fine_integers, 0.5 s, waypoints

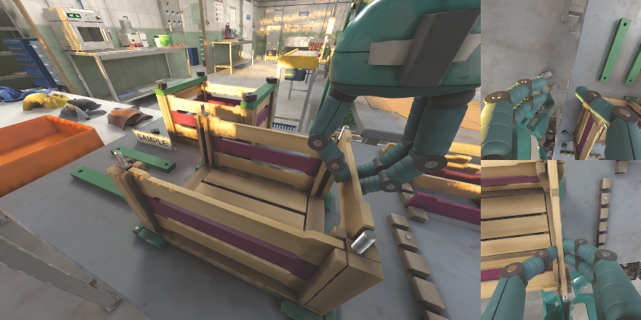R 313 -145 172, -3 -11 -99, -49 -86 11, 1, tips 0 -10 144, 12 8 146, -12 9 146. L 299 329 252, 0 0 -100, 93 -36 0, 39, tips 0 29 145, 12 -27 146, -12 -28 147. Base. Head -5 38. Camera 194 -7 294, 78 -7 -62, -9 -100 0
31350,-14527,17217,29301,-7788,-32,136,0,-1034,14448,1152,772,14615,-1151,851,14597,29861,32927,25181,25932,17710,57,3942,0,2898,14513,1152,-2750,14623,-1151,-2758,14676,0,0,0,-883,6642

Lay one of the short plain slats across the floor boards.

31534,-14630,9343,29417,-7698,-406,0,0,1845,12673,1152,-1793,13139,-1151,-1346,13423,29861,32896,25202,25934,17710,65,3959,0,2909,14509,1151,-2761,14616,-1152,-2769,14669,-8,-17,-1,-870,6640
